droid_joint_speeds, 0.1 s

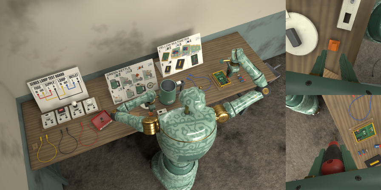R joints 168 69 -123 106 -125 156 -118, 350 -389 419, 0 0 -100, 100 -2 0, 32. L joints 61 49 -64 136 118 -131 -136, 339 189 92, -1 0 -100, -99 -14 1, 30. Torso joints 307. Base. Camera -588 352 1862, 52 -6 -85, -17 -99 -3

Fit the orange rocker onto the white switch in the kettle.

[0.01, 0.00, -0.01, 0.00, 0.00, 0.00, -0.01, 1.00, -0.39, -0.08, 0.03, -0.13, -0.49, 0.12, -0.24, 0.73, 0.000, 0.000, 0.000, 0.00]
